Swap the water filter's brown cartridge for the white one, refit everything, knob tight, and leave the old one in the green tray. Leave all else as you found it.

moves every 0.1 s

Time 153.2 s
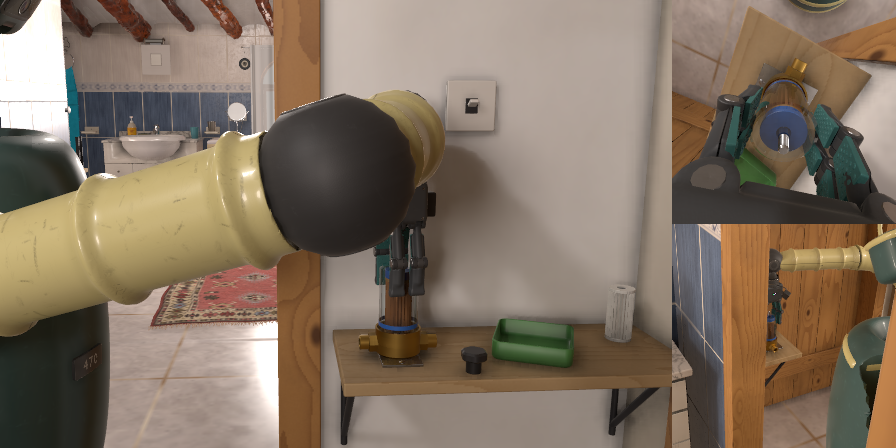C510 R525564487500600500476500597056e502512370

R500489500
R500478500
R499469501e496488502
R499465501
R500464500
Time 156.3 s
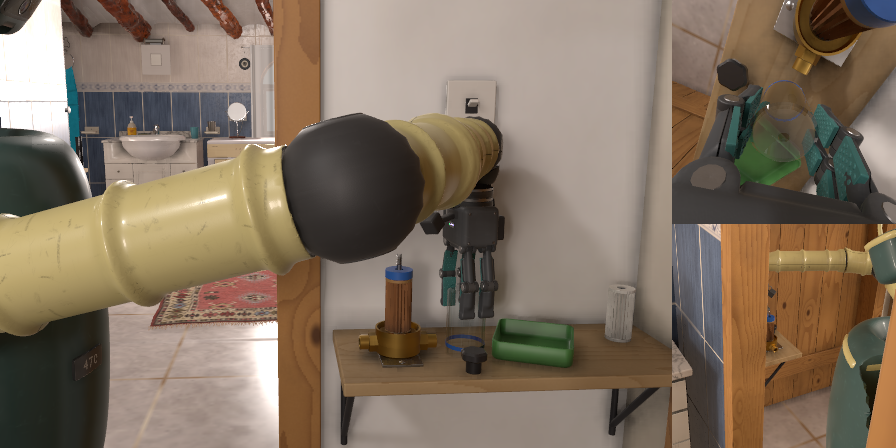C510 R551573489500600500476500597056e505516379

hold
hold
hold
hold
R500500500500500500518
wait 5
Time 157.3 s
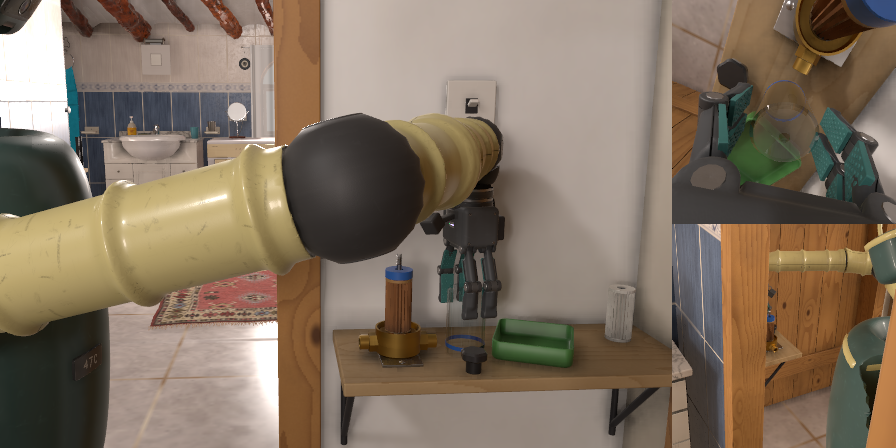C510 R551573489500600500476500597074e505516379

R500490500
R500478500
R499468500
R497465500
R487461499
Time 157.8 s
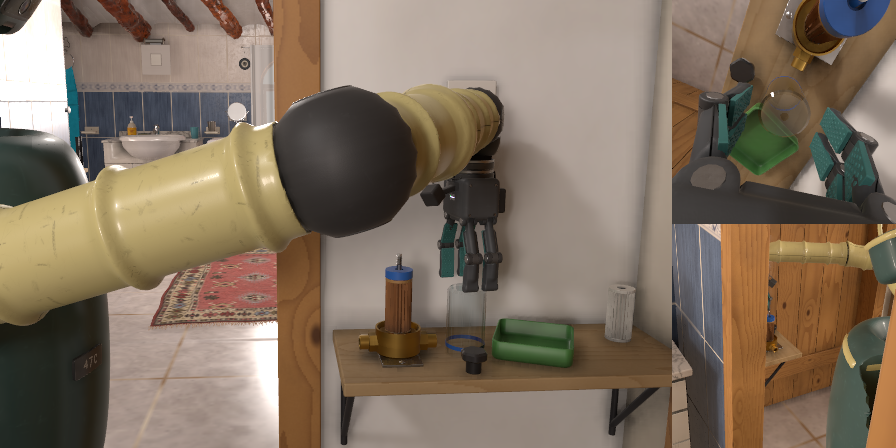C510 R551560489500600500476500597074e503510379

R474460498500500500480
R462465497
R455475497
R457488497
R464500497
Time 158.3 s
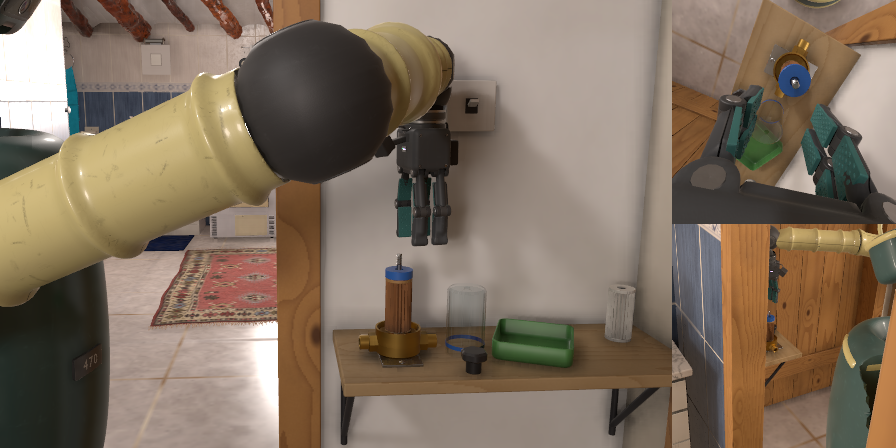C510 R531545488501600500476500597054e498499373

R479515498
R492526500
R499529501
R500524500
R500513500
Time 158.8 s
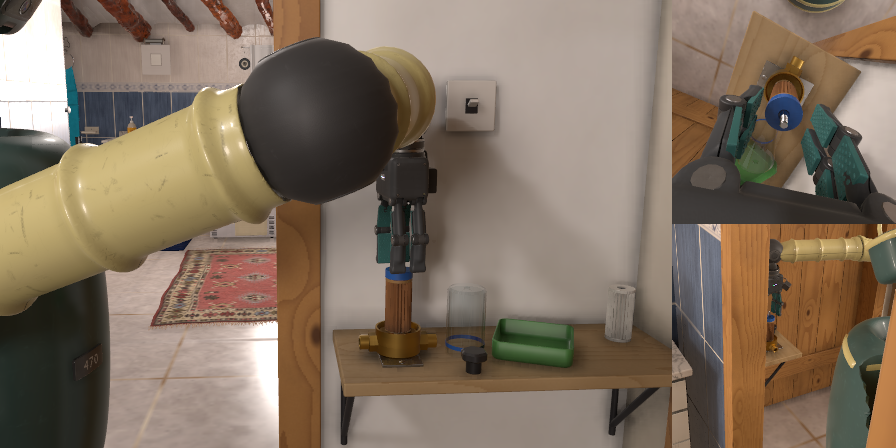C510 R526555487500600500476500597054e499503370

R500504500
hold
hold
R500501500
R500502500500500500460
R500501500500500500460
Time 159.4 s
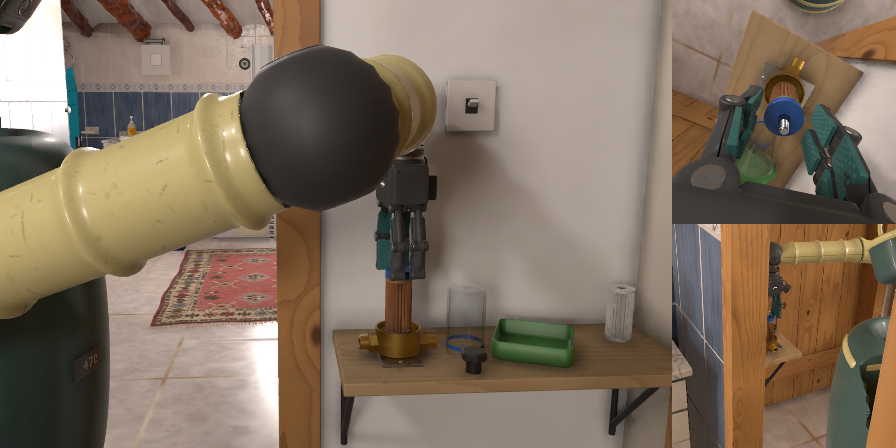C510 R525558487500600500476500597054e499504370

R500500500500500500460
R500500500500500500460
R500500500500500500490
R500500500500500500490
R500500500500500500490
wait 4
R500489501
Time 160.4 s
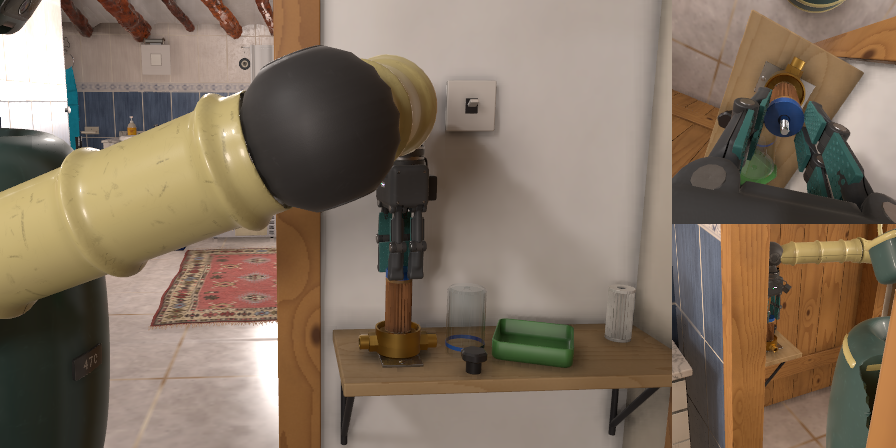C510 R525558487500600500476500597037e499504370

R500477501
R500468500
R502467500
R512475499500502500500
R525485498499505500500
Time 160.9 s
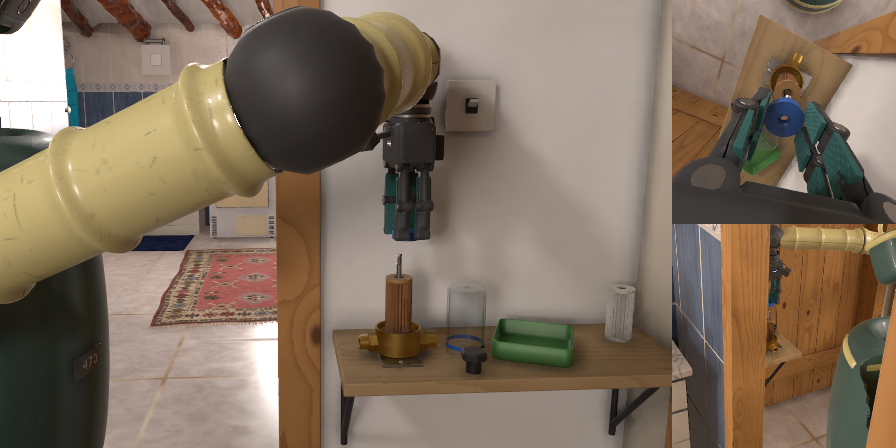C510 R529542487500600500479500598037e497498372

R540497497499507500500
R549505496500508500500
R553512495500509499500
R554515495500509499500
R553518495500509499500
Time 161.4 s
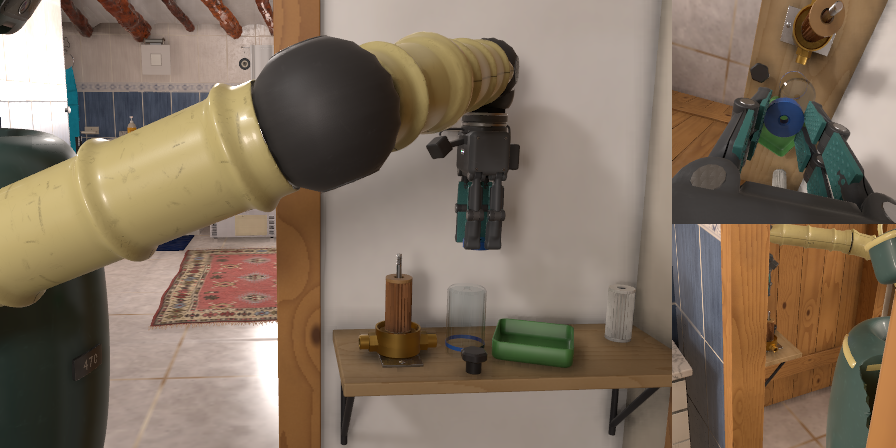C510 R556547485499600500494500600037e500502379

R552520495500509498500
R550522495500509498500
R551523496500509499500
R550527496500509499500
R548530496500509498500
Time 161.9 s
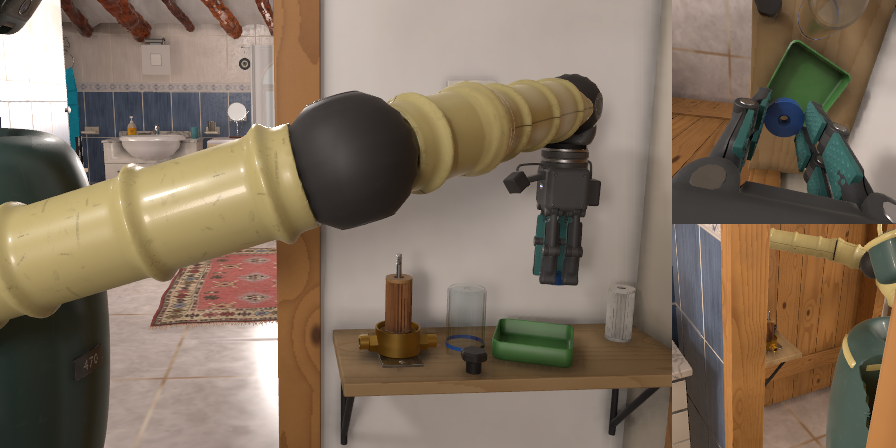C510 R584560482499600500511500599037e505512391

R544533496500509498500
R541536497500509499500
R535542497499509499500
R526545498499508498500
R514538499500505498500
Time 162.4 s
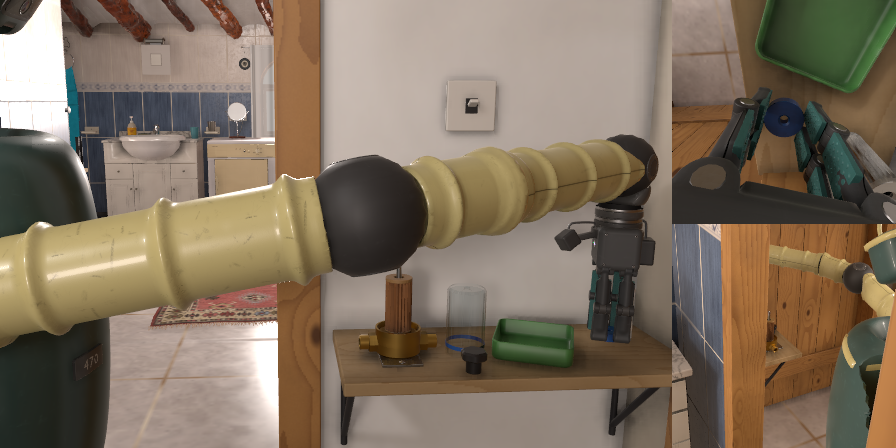C510 R601578481499600500526500597037e509526405

R505530499500503499500
R500520500
R499512501
R500505500
hold
